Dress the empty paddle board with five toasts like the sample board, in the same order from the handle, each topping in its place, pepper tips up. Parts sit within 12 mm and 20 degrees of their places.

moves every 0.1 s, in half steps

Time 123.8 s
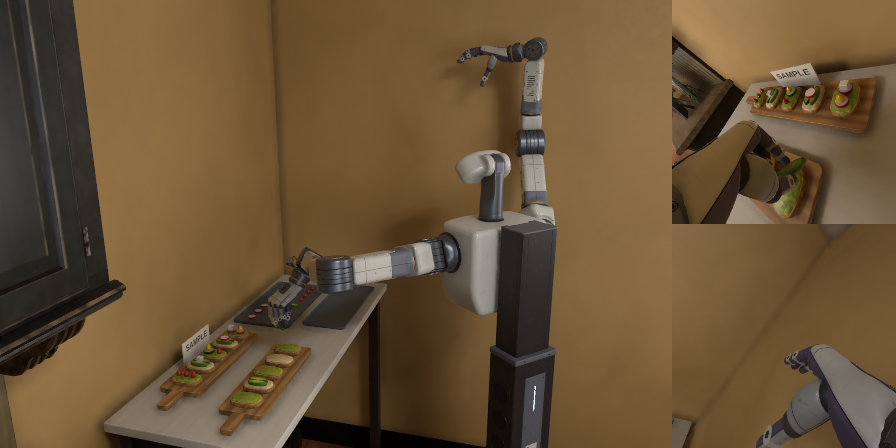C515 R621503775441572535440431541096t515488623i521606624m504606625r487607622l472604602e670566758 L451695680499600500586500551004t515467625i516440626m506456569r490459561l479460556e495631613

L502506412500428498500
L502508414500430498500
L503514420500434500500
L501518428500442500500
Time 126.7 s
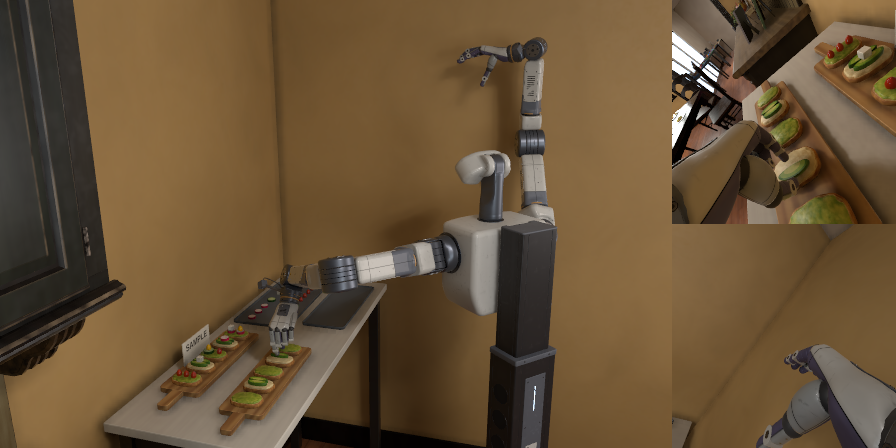C515 R621503775441572535440431541096t515488623i521606624m504606625r487607622l472604602e670566758 L451703654500600500531500595013t515473625i515433626m507457574r490459565l479461559e497630610

L501452535500512500500t500517500i500484500
L500454569500524500500t500521500i500479500r500500501
L501468610500540500500
L500486635500552500500
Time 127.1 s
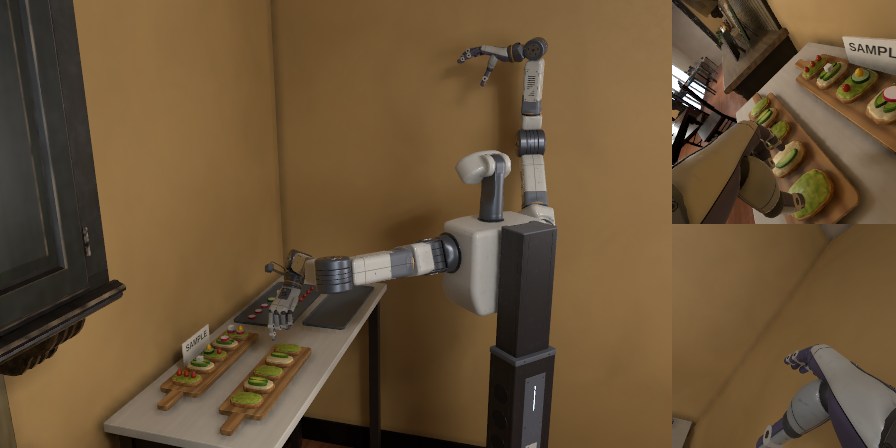C515 R621503775441572536440431541096t515488623i521606624m504606625r487607622l472604602e670566758 L452695670500600500549500587044t515494625i515412626m506457575r490459566l479461560e494632614

L501498647500558498500
L502502645500558498500
L502502645500558500500
L502502647500560502500
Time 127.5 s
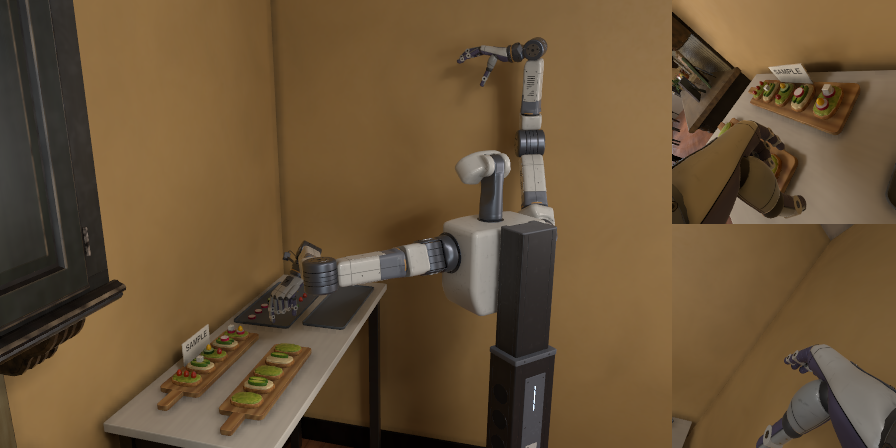C515 R621503775441573536440431541096t515488623i521606624m504606625r487607622l472604602e670566758 L452695699501600499580500560046t515495625i515411626m506457575r490459566l479461560e485638631

L503502649502560502500e472522590
L501500647502560500500e478516590
L501500647502560500500
L502502645500558500500
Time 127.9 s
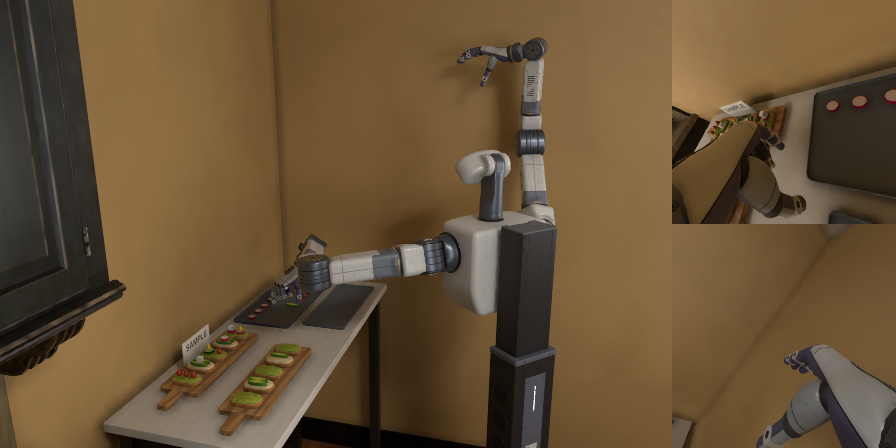C515 R621503775441573535440431541096t515488623i521606624m504606625r487607622l472604602e670566758 L452695729501600499597499523046t515495625i515411626m506457575r490459566l479461560e480643649

L502508645502558500500
L500514643502558500500
L501528639502558502500e503514583
L500540633502558502500e507512582
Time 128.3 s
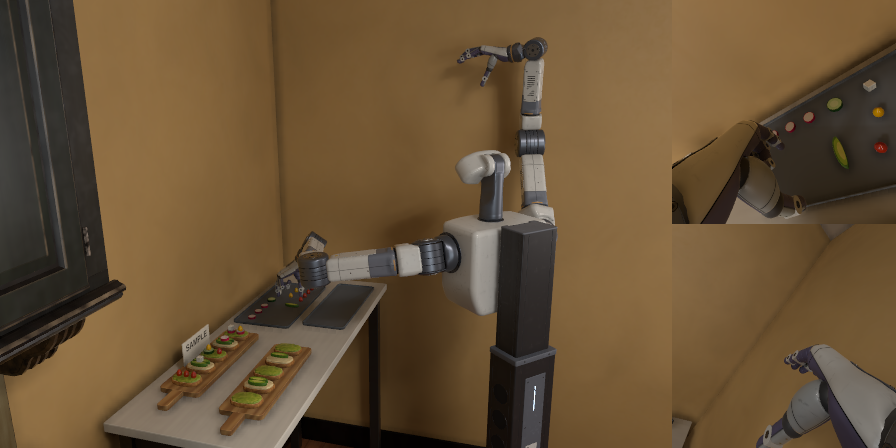C515 R621503775441572535440431541096t515488623i521606624m504606625r487607622l472604602e670566758 L453698754501600499599499488046t515495625i515411626m506457575r490459566l479461560e480646668

L499544611502550500500e510516567
L499540584502538500500
L500528547502522500500
hold
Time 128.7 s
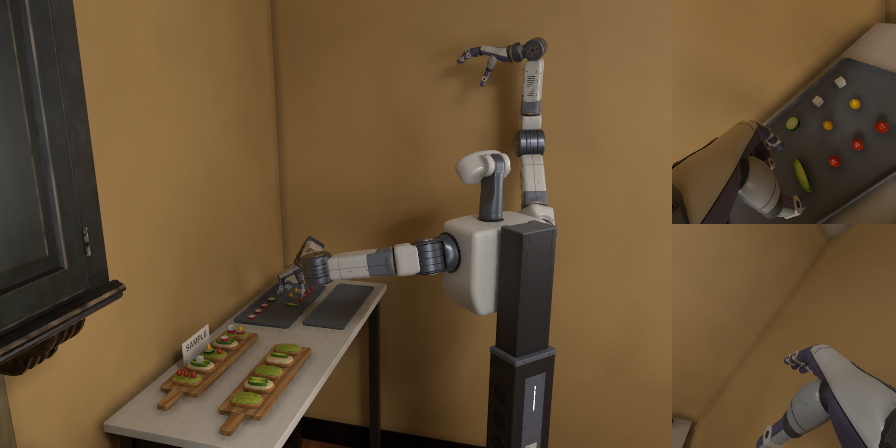C515 R621503775441573535440431541096t515488623i521606624m504606625r487607622l472604602e670566758 L453706772501600499592499460046t515495625i515411626m506457575r490459566l479461560e482649679

hold
hold
hold
L500516500502500502500
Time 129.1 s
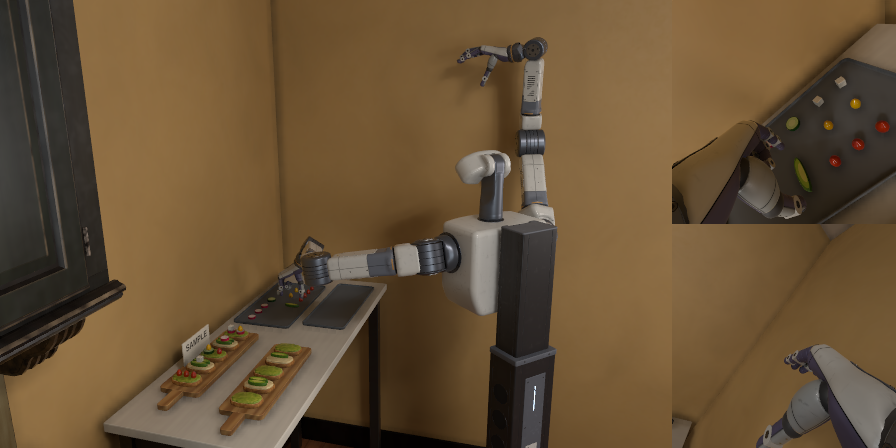C515 R621503775441572535440431541096t515488623i521606624m504606625r487607622l472604602e670566758 L453706772501600499592499460046t515495625i515411626m506457575r490459566l479461560e482650679

L500532500
L500542500
L500538500
L500530500
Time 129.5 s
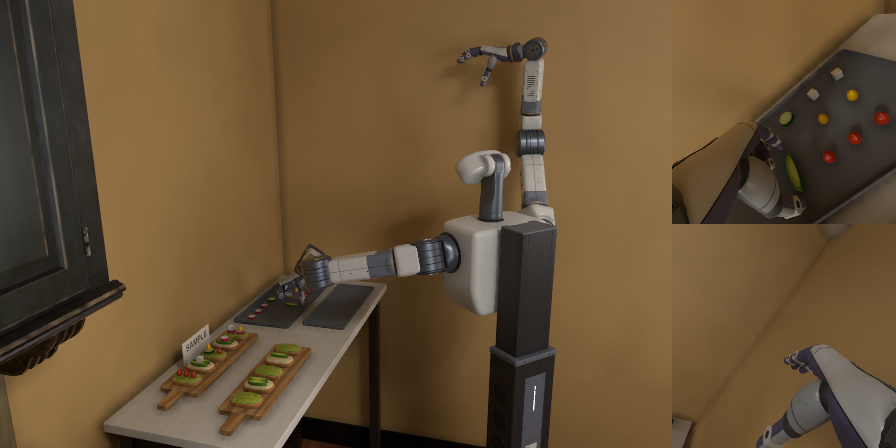C515 R621503775441572535440431541096t515488623i521606624m504606625r487607622l472604602e670566758 L453713772500600500592500460046t515495625i515411626m506457575r490459566l479461560e482652679

L500522500t500495500i500504500
L500512500t500489500i500510500
hold
Lt500491500i500510500
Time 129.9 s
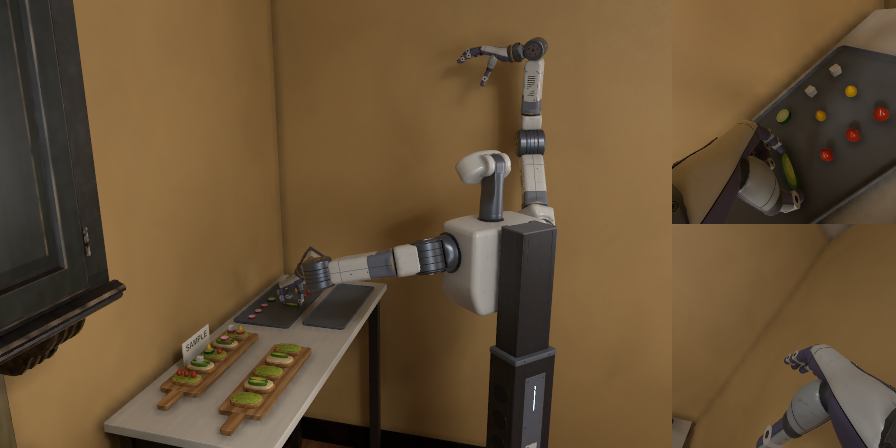C515 R621503775441572535440431541096t515488623i521606624m504606625r487607622l472604602e670566758 L453715772500600500592500460035t515487625i515418626m506457575r490459566l479461560e483654680

Lt500499500i500501500m500500499r500500499l500500499
Lm500500497r500500497l500500498
Lt500498499i500502499
Lt500497499m500500497r500500497l500499498
hold
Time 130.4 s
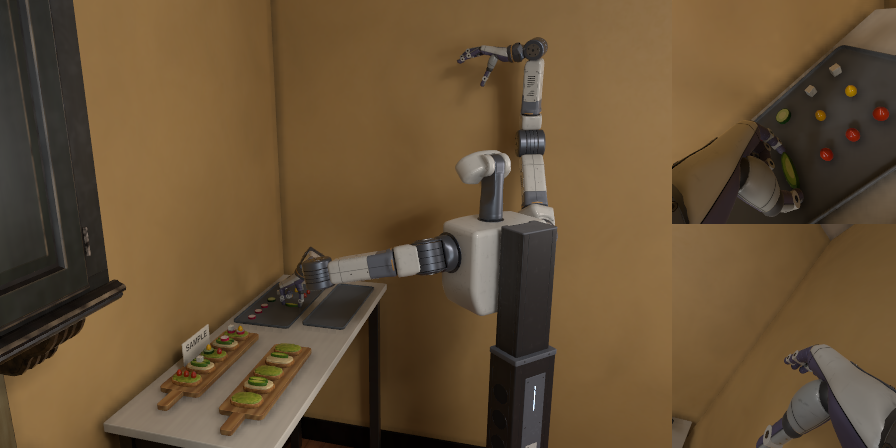C515 R621503775441572535440431541096t515488623i521606624m504606625r487607622l472604602e670566758 L453715772500600500592500460034t515487624i515418625m506457571r490459563l479460557e483654680

Lt500496500i500504500m500499498l500499498
hold
L498494500
L498486500
L498470500
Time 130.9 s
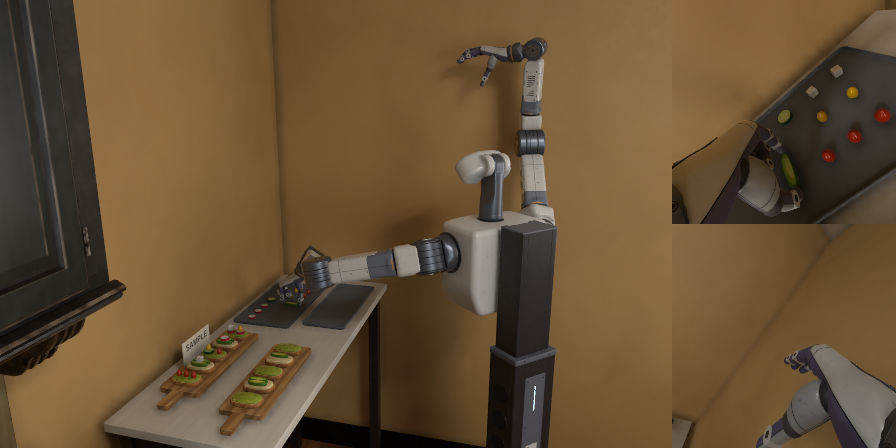C515 R621503775441572535440431541096t515488623i521606624m504606625r487607622l472604602e670566758 L453714772500600500592500460034t515486624i515419625m506456570r490460562l479460556e482653679

L502454498
L501432487
L502418469500498500500e488462464
L497424429
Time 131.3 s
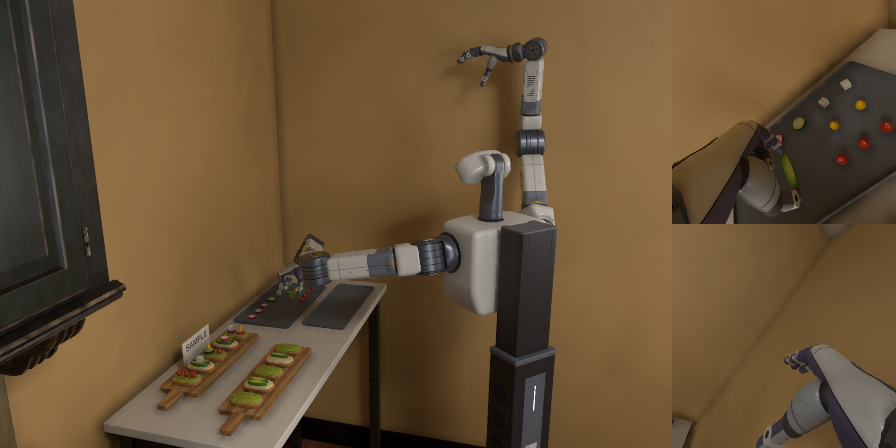C515 R621503775441572535440431541096t515488623i521606624m504606625r487607622l472604602e670566758 L453700768499600501592501461033t515486624i515419625m506456569r490460562l479460556e481648676

L498448392500496500500
L497474368
L497492360500498498500
L496502358500498498500
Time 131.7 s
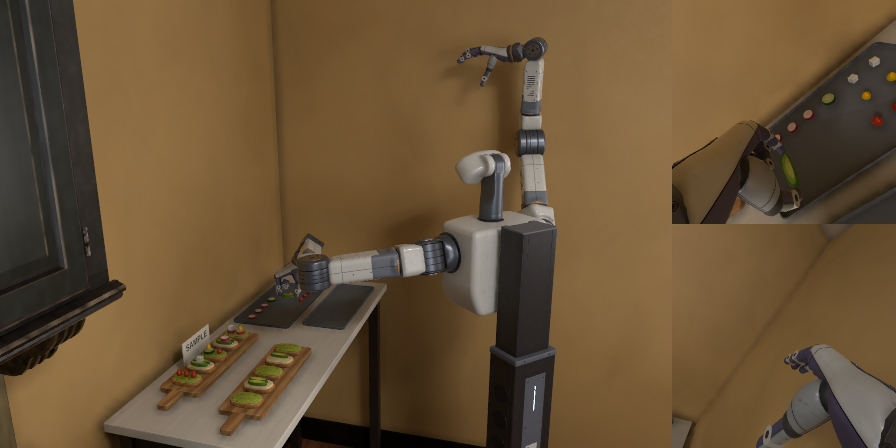C515 R621503775441572535440431541096t515488623i521606624m504606625r487607622l472604602e670566758 L452695742500600501593501463033t515486624i515419625m506456569r490460562l479460556e480643652

L497502360
L497500360500496500500
L497500360
L497500360500496498500t499496500i501504500r500499499
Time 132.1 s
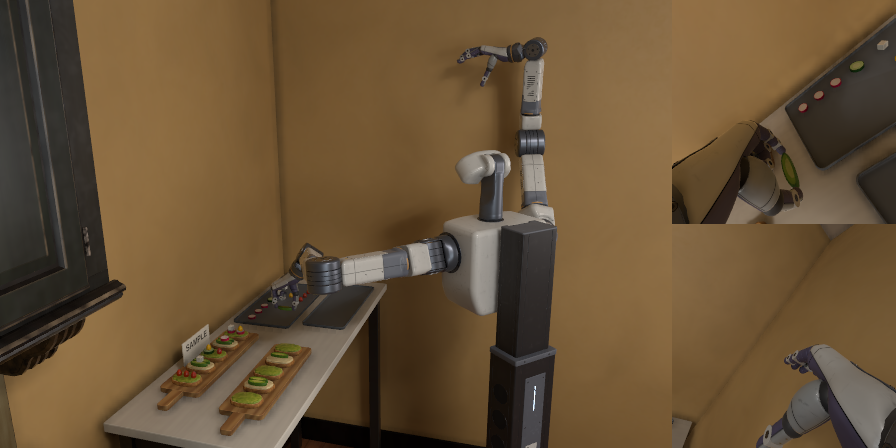C515 R621503775441572535440431541096t515488623i521606624m504606625r487607622l472604602e670566758 L451695713499600501594501465033t515486624i515420625m506456569r490459562l479460556e487636625

L497502360e569462389
L497502360e580464393
L497502360500498500500e586464404
L496500358498496500500e592458413
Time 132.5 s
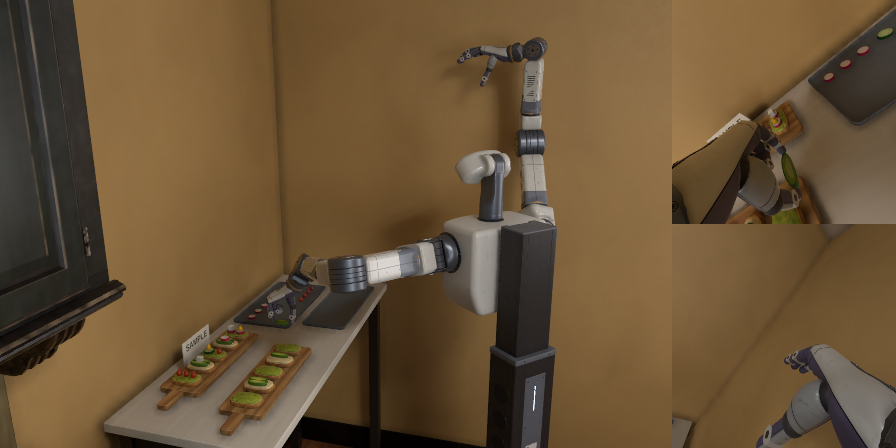C515 R621503775441573535440431541096t515488623i521606624m504606625r487607622l472604602e670566758 L451696685500600501594501467032t514485624i516420625m506456569r490459561l479460555e503628603

L499500359e594460425
L497504360500496498500e593468435
L498510365
L496516386500496500500
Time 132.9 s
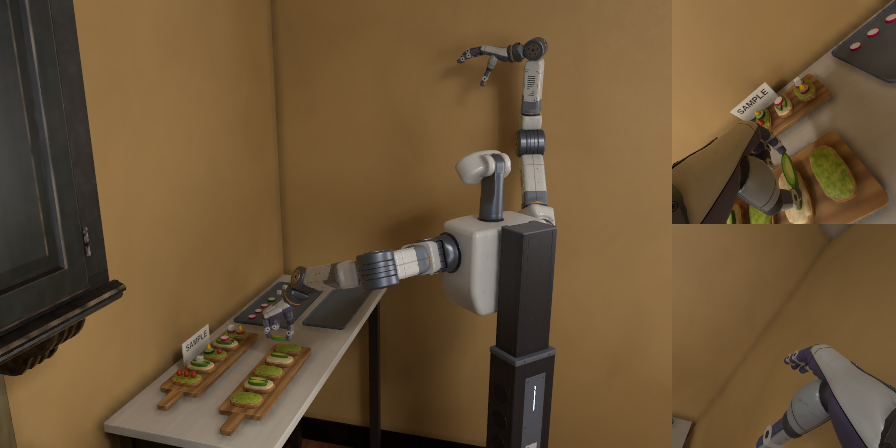C515 R621503775441572535440431541096t515488623i521606624m504606625r487607622l472604602e670566758 L450697658500600501595500469032t514485624i516420625m506456569r490459561l479460555e521621590

L498518415
L498514451t502497500i500503500
hold
hold
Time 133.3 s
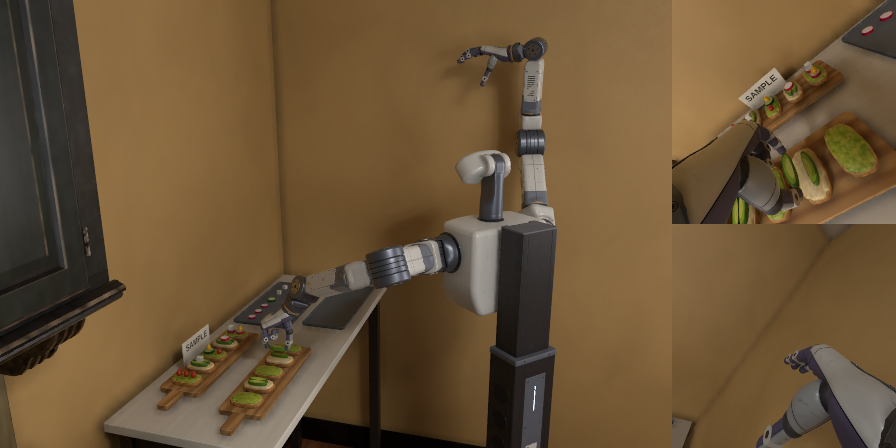C515 R621503775441572535440431541096t515488623i521606624m504606625r487607622l472604602e670566758 L450699649500600501595500469032t516485625i515420625m506456569r490459561l479460555e527618587

Lt500496500
hold
L500506502
L502520502
L503530503500502500500
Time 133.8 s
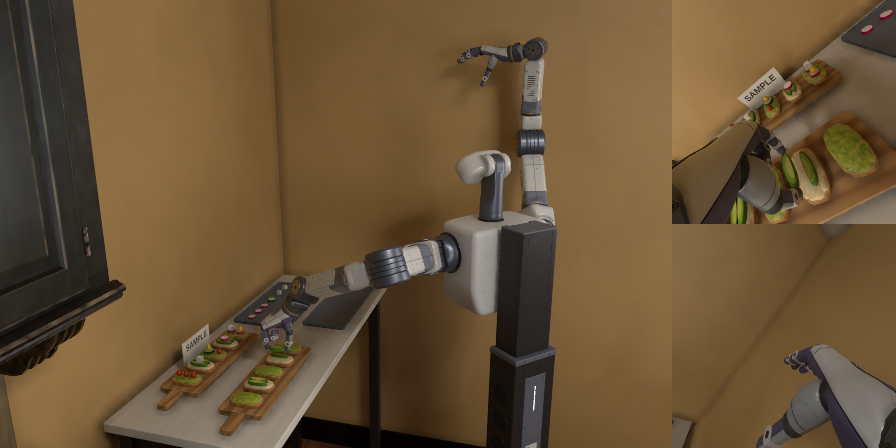C515 R621503775441572535440431541096t515488623i521606624m504606625r487607622l472604602e670566758 L450701649500600500595500469032t515485625i515420626m506456569r490459561l479460555e527619587

L501532504
L500528502
L500522500
L500516498t500498500i500502500
